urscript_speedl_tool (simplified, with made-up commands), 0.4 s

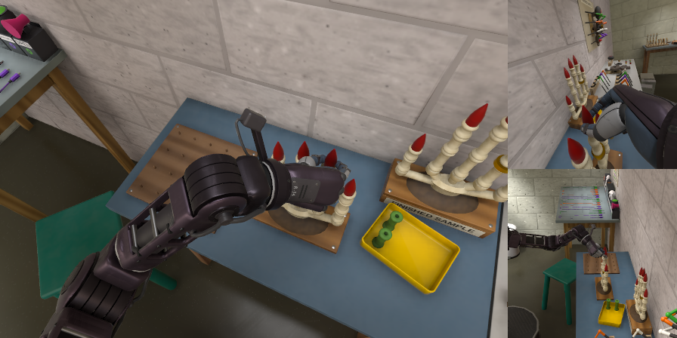R 84 410 247, 35 62 70, 89 0 -45, 6, tips 13 26 104, 13 52 105, 6 38 53, -9 36 47, -18 35 43. Base. Camera 672, -7 86 51, 100 8 0

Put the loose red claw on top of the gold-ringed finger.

speedl(in_tool([-0.009, 0.000, 0.006, 0.00, 0.00, 0.00]), a=5)
rq_move(255)
set_thumb([0.000, 0.000, 0.000])
set_index([0.000, 0.000, 0.000])
set_middle([0.000, 0.000, 0.000])
set_ring([0.000, 0.000, 0.000])
set_little([0.000, 0.000, 0.000])
set_base([0.000, 0.000, 0.000])
